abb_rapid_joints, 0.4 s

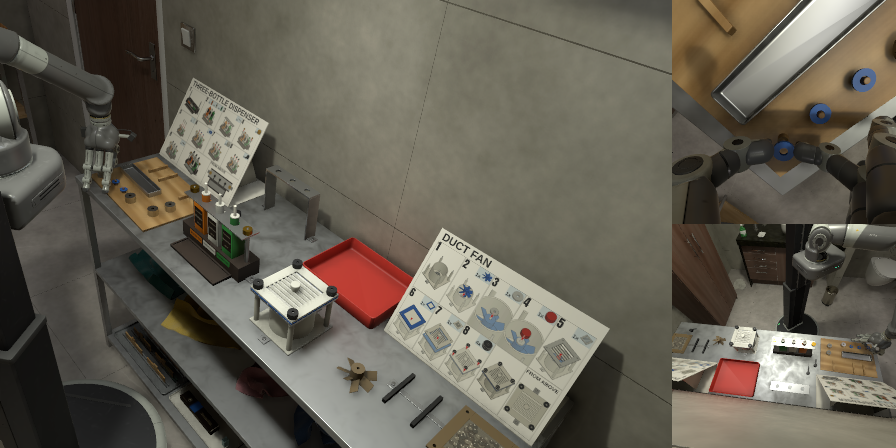R joints -42 82 -51 84 58 62 124, 654 93 28, 0 0 -100, -100 -9 0, 19, tips 0 -23 158, 30 107 171, 0 20 160, -30 104 173. Torso joints 937. Base. Camera -779 -708 978, 82 2 -57, 11 -99 13
MoveAbsJ [-42.4,81.7,-51.1,84.0,58.1,61.9,124.3], vmax, fine, tool0;
g_MoveTo 19.5;
Set_thumb [0.0,-22.7,157.8];
Set_index [30.3,107.1,170.8];
Set_middle [0.0,20.0,159.5];
Set_ring [-30.3,104.4,172.5];
Set_torso [936.8];
Set_base [0.0,0.0,0.0];

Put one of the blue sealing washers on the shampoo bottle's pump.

MoveAbsJ [-42.8,80.1,-51.7,85.0,56.8,62.8,124.2], vmax, fine, tool0;
g_MoveTo 4.6;
Set_thumb [0.0,-20.1,157.0];
Set_index [30.3,111.9,167.3];
Set_middle [0.0,15.9,158.0];
Set_ring [-30.3,110.6,167.5];
Set_base [0.0,-0.1,0.0];
